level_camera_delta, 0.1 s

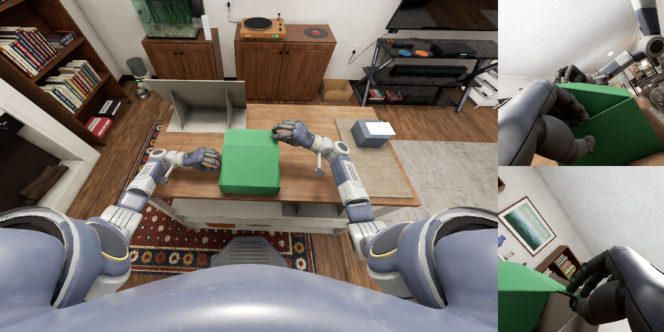R 98 478 423, -85 35 39, -40 -91 -5, 1, tips 15 37 124, 27 50 124, 4 57 124, -13 51 121, -27 53 110. L -128 592 348, 82 56 -9, -57 82 -6, 21, tips 15 -30 125, 21 -64 126, 4 -67 126, -13 -67 123, -28 -66 109. Base. Head 0 60. Camera 1484, 0 86 52, 100 0 0

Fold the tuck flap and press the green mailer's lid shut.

R500508503479500498499t502526489i492486492m500493497r500500500l500501500 L502512500497500504484t500500500i500506498m501513496r501512497l500500500 B500500500 E501500
